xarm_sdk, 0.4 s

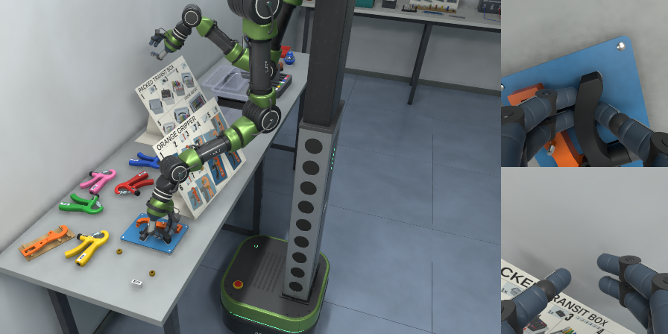R 612 -91 411, 87 -20 -45, 23 -65 72, 24, tips 0 -21 146, 12 20 147, -12 20 147. L 273 514 35, -2 -4 -100, 41 91 -4, 12, tips 0 16 144, 12 -14 146, -12 -14 146. Base. Camera -315 1415 1035, 26 -78 -57, -94 -33 3
right.set_servo_cartesian([612.4, -91.1, 411.2, 122.0, -31.3, 58.7])
right.set_gripper_position(159)
right.move_thumb(0.0, -20.8, 145.6)
right.move_index(11.5, 19.9, 146.9)
right.move_middle(-11.5, 19.9, 146.9)
left.set_servo_cartesian([272.8, 513.5, 34.8, -177.7, -0.1, 155.8])
left.set_gripper_position(84)
left.move_thumb(0.0, 15.8, 144.0)
left.move_index(11.5, -13.5, 146.0)
left.move_middle(-11.5, -13.9, 146.2)
base.move(0.0, 0.0, 0.0)

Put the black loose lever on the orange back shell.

right.set_servo_cartesian([612.4, -90.8, 411.2, 121.9, -31.3, 58.8])
right.set_gripper_position(160)
right.move_thumb(0.0, -21.1, 145.7)
right.move_index(11.5, 20.1, 147.0)
right.move_middle(-11.5, 20.1, 147.0)
left.set_servo_cartesian([271.8, 513.1, 33.0, -177.6, -0.1, 155.8])
left.set_gripper_position(119)
left.move_thumb(0.0, 18.0, 144.1)
left.move_index(11.5, -16.0, 146.1)
left.move_middle(-11.5, -16.4, 146.4)
